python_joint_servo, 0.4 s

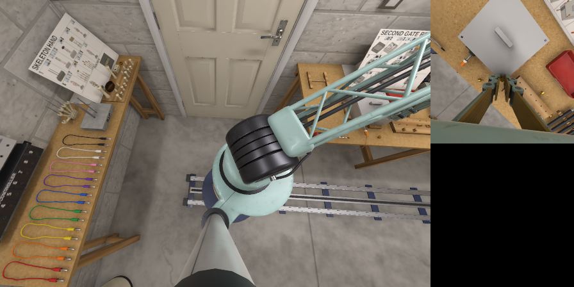R joints 115 56 82 0 42 73, -360 -823 919, 0 0 -100, -15 -99 0, 12. Torso joints 224. Base. Head -45 69. Camera 20 170 1627, 26 -26 -93, -71 -71 0
arm.servo_j([2.014, 0.977, 1.436, 0.002, 0.727, 1.278])
arm.gripper.move(0.012)
torso.move(0.224)
base.move(0.000, 0.000, 0.000)
head.move(-0.787, 1.199)

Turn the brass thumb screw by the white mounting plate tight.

arm.servo_j([2.013, 0.977, 1.436, 0.000, 0.726, 1.944])
arm.gripper.move(0.000)
